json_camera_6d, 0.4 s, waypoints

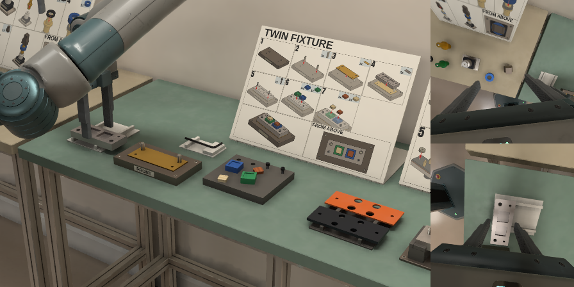R -295 -40 1804, 0 90 45, 57 -37 73, 68. L -533 -367 1932, 0 89 45, 98 7 -16, 128. Camera 817, -1 -89 -45
{"right": {"position": [-0.295, -0.040, 1.804], "rotation": [-0.822, -0.251, 0.512, 0.570, -0.369, 0.734], "gripper": 0.068}, "left": {"position": [-0.533, -0.367, 1.932], "rotation": [0.174, -0.440, 0.881, 0.985, 0.075, -0.157], "gripper": 0.128}}

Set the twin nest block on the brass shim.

{"right": {"position": [-0.294, -0.025, 1.811], "rotation": [-0.818, -0.251, 0.518, 0.576, -0.367, 0.731], "gripper": 0.068}, "left": {"position": [-0.534, -0.367, 1.933], "rotation": [0.174, -0.441, 0.881, 0.985, 0.074, -0.157], "gripper": 0.128}}
